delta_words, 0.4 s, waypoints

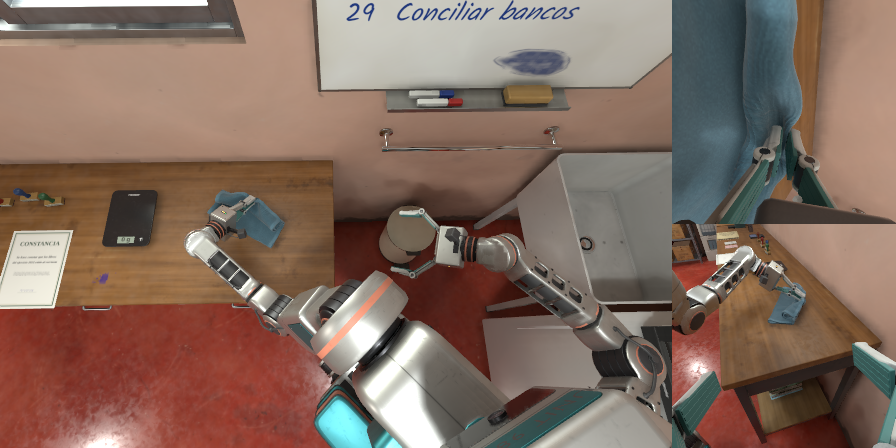R 172 869 230, -85 48 23, 18 -16 97, 144. L -309 1094 439, 40 54 74, 25 -84 48, 6. Camera 1942, 0 95 31, 100 0 0

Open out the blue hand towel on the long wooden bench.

R right 0 open 1 L right 37 down 13 away 69 tipnear 13 tipleft 7 close 1
